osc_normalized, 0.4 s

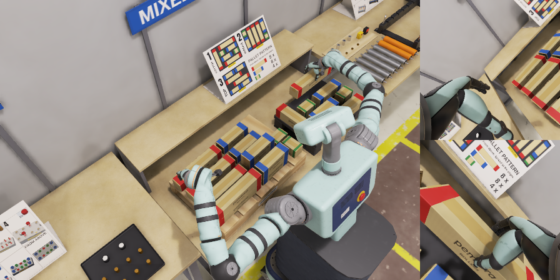R 582 -585 242, 0 0 -100, 100 -2 0, 51, tips 12 9 105, 17 72 106, 3 73 105. L 397 398 496, 0 0 -100, -100 0 0, 81, tips 13 10 103, 18 -89 104, 3 -90 105. Base. Camera -234 722 1674, 50 -35 -80, -67 -74 -9

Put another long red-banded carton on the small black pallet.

[-0.001, -0.004, -0.185, 0.001, 0.003, -0.013, 0.09, 0.000, 0.000, 0.000, 0.000, 0.000, 0.000, 0.000, 0.000, 0.000, 0.000, 0.000, 0.000, 0.000, 0.000, 0.000, -1.00, 0.000, 0.000, 0.000, 0.000, 0.000, 0.000, 0.000, 0.000, 0.000, 0.000, 0.000, 0.000]
